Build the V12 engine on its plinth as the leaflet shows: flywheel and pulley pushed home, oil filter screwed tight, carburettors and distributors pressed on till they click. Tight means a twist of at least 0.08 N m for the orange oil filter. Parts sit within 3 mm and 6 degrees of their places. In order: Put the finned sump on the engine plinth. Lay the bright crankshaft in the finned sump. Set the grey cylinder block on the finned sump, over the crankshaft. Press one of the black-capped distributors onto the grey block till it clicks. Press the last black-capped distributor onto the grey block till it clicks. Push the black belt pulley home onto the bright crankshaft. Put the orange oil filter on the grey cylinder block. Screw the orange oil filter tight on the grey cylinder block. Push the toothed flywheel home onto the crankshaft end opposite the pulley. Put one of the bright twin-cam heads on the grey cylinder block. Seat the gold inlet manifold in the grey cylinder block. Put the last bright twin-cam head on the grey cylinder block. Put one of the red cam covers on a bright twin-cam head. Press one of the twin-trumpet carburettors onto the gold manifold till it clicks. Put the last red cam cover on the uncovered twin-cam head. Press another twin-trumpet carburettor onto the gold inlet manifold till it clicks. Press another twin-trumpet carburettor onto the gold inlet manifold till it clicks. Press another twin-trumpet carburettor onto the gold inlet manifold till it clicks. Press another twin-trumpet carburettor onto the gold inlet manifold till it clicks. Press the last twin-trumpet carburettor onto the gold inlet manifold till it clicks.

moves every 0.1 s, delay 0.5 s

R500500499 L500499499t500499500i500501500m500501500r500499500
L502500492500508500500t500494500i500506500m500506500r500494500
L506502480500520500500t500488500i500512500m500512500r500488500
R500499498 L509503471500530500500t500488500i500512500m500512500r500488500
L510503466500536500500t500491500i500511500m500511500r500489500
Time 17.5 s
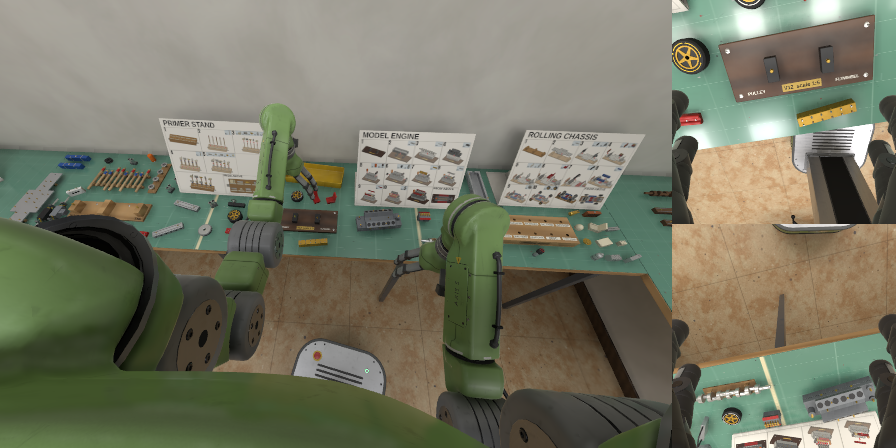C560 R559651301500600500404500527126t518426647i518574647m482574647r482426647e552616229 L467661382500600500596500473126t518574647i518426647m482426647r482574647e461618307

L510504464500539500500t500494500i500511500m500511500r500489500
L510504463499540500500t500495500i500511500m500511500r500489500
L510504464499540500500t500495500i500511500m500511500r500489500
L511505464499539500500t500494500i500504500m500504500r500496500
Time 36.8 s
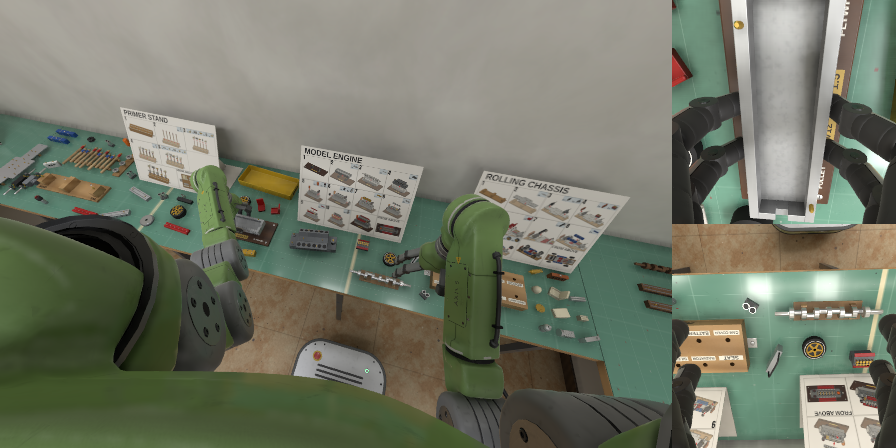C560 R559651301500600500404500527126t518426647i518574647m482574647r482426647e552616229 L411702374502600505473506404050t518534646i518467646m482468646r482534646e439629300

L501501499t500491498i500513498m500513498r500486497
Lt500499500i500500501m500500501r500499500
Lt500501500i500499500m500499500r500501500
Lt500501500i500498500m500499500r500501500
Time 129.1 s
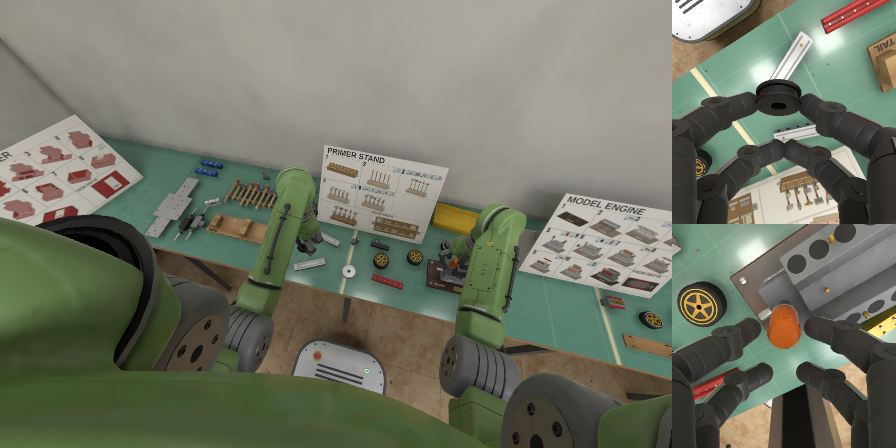C560 R593680319500600501571501429029t518477646i518522647m482519646r482481646e560622248 L480666334499600500431499572026t518517646i518475646m482494644r482507644e458623263

Rt500505500i500495500m500496500r500504500
Rt500504499i500493498m500495499r500505499
Rt500512495i500481492m500483493r500517493
Rt500519491i500471485m500475487r500525487
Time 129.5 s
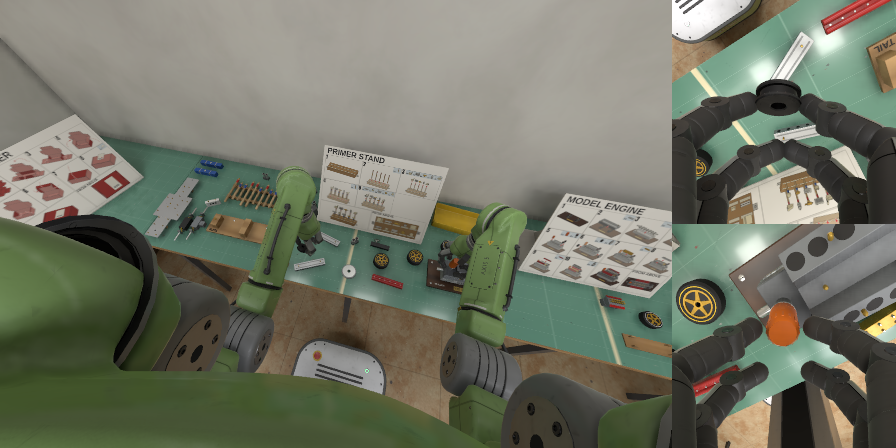C560 R593680319500600501571501429023t518480646i518519647m482518646r482482646e560622249 L480666334499600500431499572026t518517646i518475646m482494644r482507644e458623263

Rt500517492i500475488m500481490r500519490
R499500499t500517493i500476489m500487494r500513494
R499501499t500515494i500478491m500489496r500511496
Ri500479491m500490496r500510496
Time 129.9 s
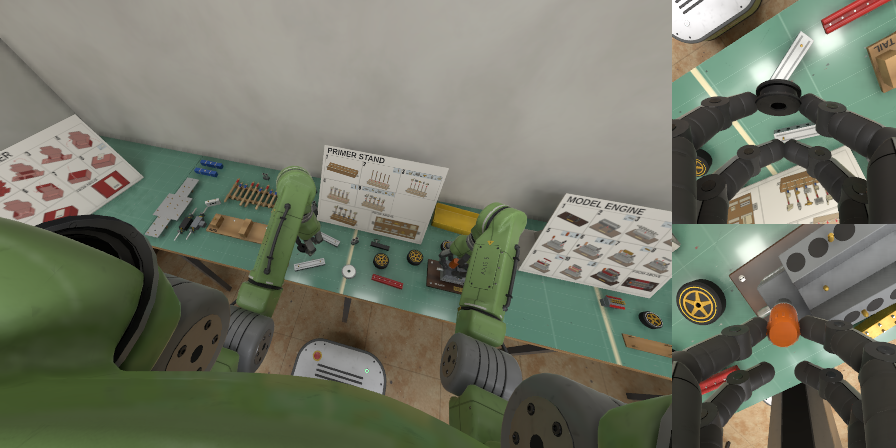C560 R593680319500600501571501429019t518483647i518517647m482515646r482485646e560622249 L480666334499600500431499572026t518517646i518475646m482494644r482507644e458623263

Rt500514495m500491496r500509496
Rt500513495i500481492m500492496r500508496
Rt500512496i500482493m500493497r500507497
R499501500500504501500t500510496i500484494m500495498r500505498
R497501502500523501500m500496498r500504498
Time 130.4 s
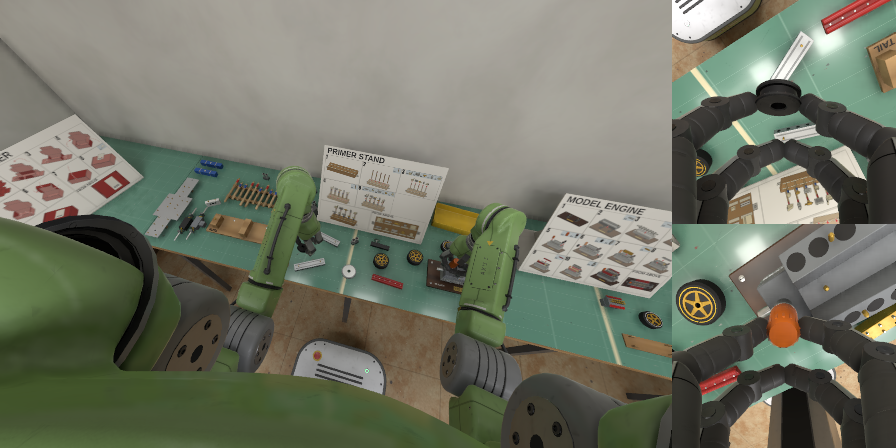C560 R593680319500600501571501429016t518484646i518516646m482506643r482494643e560623249 L480666334499600500431499572026t518517646i518475646m482494644r482507644e458623263

R496501505500544500500t500509497i500485495
R496501507500553500500i500486495m500497499r500503499
R498501507500555500500
R500501508500556500500
R501501508500556500500
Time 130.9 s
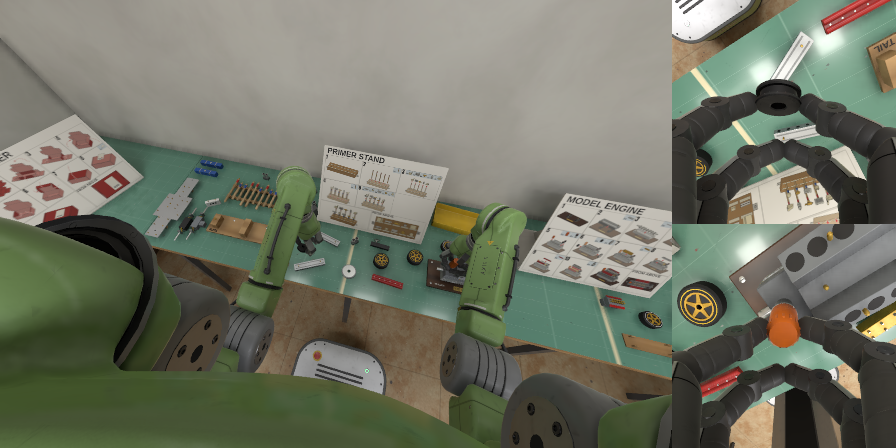C560 R593680320499600501566501425016t518484646i518516646m482506643r482494643e560623249 L480666334499600500431499572026t518517646i518475646m482494644r482507644e458623263

R503501507500556500500t500508497i500487496m500497499r500503499
R505501506500556501500m500498499r500502499
R506501505500556501500i500488496
R507501503500556500500
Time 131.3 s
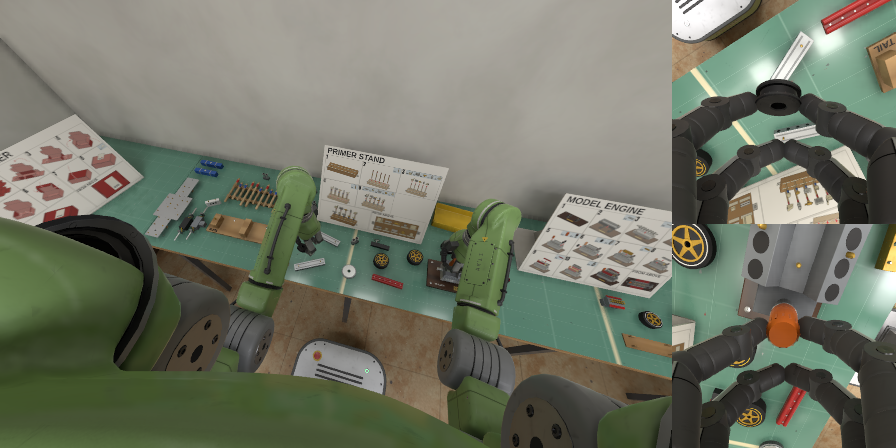C560 R592680323501600501484501401017t518484646i518516647m482507644r482494644e561626252 L481666334499600500431499572026t518517646i518475646m482494644r482507644e459623263

R508502502500556500500
R508502500500556500500e504503504
R509501498500556500500e504501503
R508501496500556500500
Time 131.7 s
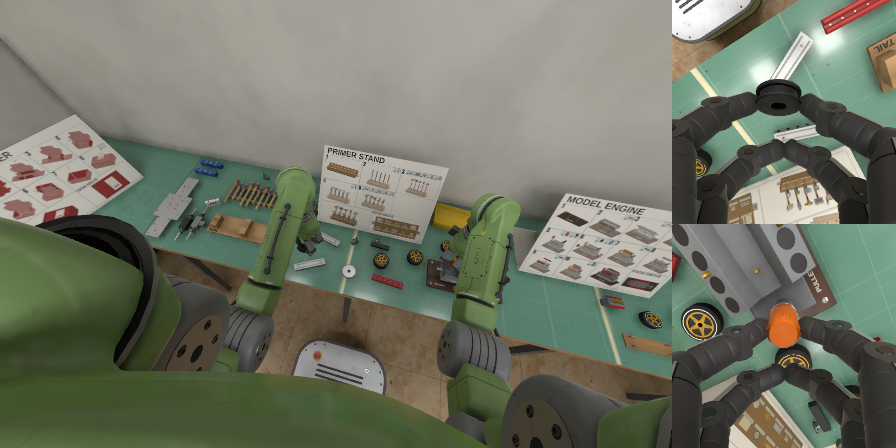C560 R594680326501600500417501444017t518484646i518516647m482507644r482493644e563629256 L480666334499600500431499572026t518517646i518475646m482494644r482507644e458623263

R508502495500556500500
R507502493500556500500
R505501492500557499500t500509497i500487496m500497499r500503499
R504501491500557499500
